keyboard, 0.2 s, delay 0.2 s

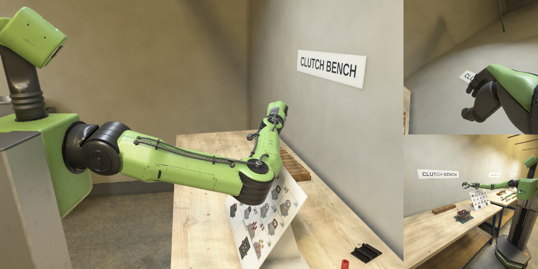R 292 310 1085, 52 50 69, 3 -82 57, 33, tips 15 23 124, 24 71 125, 6 71 125, -10 41 66. Base. Camera 646, -2 32 95, 100 5 0

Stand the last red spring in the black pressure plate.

> d25 f10 s37 k5 q5 j3
